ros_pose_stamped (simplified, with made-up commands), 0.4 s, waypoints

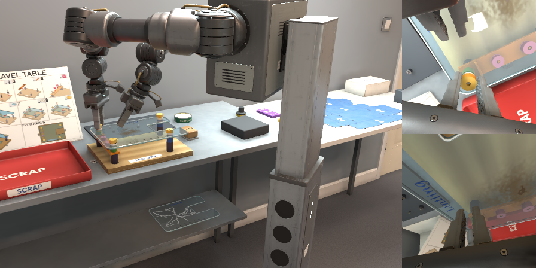R 528 87 952, 39 33 -86, -71 70 -5, 12. L 580 147 957, 0 0 -100, -34 94 0, 24. Base. Camera -404 1159 1453, 45 -82 -36, -87 -49 2
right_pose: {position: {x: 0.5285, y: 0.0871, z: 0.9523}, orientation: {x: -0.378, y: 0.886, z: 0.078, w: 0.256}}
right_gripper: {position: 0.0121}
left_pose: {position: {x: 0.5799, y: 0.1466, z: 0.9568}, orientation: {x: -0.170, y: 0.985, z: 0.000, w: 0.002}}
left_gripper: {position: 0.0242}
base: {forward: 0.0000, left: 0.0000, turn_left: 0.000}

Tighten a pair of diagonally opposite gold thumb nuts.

right_pose: {position: {x: 0.5296, y: 0.0886, z: 0.9393}, orientation: {x: -0.380, y: 0.887, z: 0.074, w: 0.250}}
right_gripper: {position: 0.0126}
left_pose: {position: {x: 0.5831, y: 0.1464, z: 0.9515}, orientation: {x: 0.149, y: 0.989, z: 0.000, w: 0.000}}
left_gripper: {position: 0.0183}
base: {forward: 0.0001, left: 0.0000, turn_left: 0.000}
